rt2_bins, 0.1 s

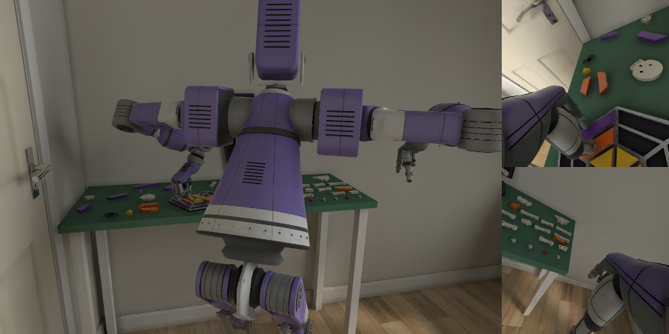R 360 -406 161, 0 0 -100, 98 17 0, 72, tips 15 -12 123, 15 106 124, 6 44 74, -10 40 66. L 226 381 35, 9 -3 -100, 87 -48 9, 11, tips 15 -29 124, 15 -65 125, 7 -44 68, -10 -41 61. Base. Camera -866 -209 469, 93 27 -25, 28 -96 1

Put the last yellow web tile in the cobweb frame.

0 128 128 128 128 128 128 65 128 128 128 128 128 128 128 128 128 128 128 128 126 124 132 128 128 128 227 128 128 128 128 128 128 128 128 129 128 128 128 128 128 128
